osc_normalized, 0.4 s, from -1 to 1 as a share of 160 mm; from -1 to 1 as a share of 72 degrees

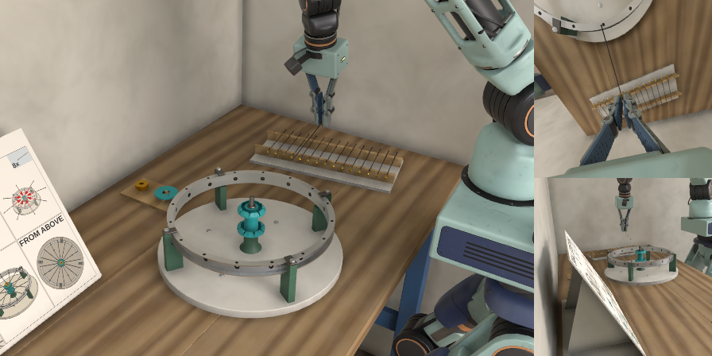R 441 -143 184, 0 -22 -97, 100 1 0, 5. Base. Camera -59 972 752, 42 -75 -51, -86 -51 3

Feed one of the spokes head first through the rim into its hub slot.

[0.000, -0.005, -0.199, -0.045, 0.001, -0.002, 1.00, 0.000, 0.000, 0.000]
